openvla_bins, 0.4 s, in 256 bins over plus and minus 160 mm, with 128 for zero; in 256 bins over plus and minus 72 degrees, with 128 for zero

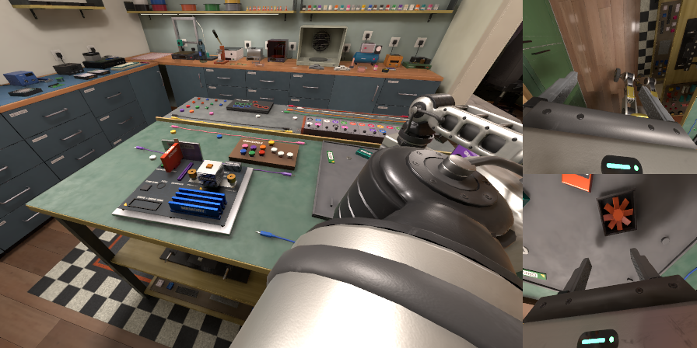R 374 15 561, -1 77 64, 39 59 -70, 70. L -499 223 -79, 0 77 64, 57 -53 63, 110. Base. Head -55 40. Camera 437, 0 -77 -64

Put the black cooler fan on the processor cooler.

174 136 132 128 129 129 163 128 128 128 128 128 128 255 128 128 128 128 128
